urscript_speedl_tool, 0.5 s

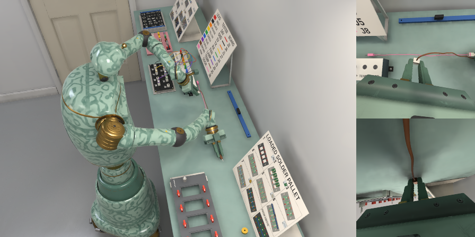R 150 1432 1074, 28 68 -68, 93 0 37, 11. L 44 1321 1442, 54 83 14, -1 17 -98, 15. Base. Camera 1448, -4 73 68, 100 5 0

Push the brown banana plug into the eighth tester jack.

speedl(in_tool([-0.004, -0.004, -0.006, 0.00, 0.03, 0.05]), a=5) # right
rq_move(255) # right
speedl(in_tool([0.003, 0.010, -0.006, -0.01, 0.02, -0.03]), a=5) # left
rq_move(255) # left
set_base([0.000, 0.000, 0.000])
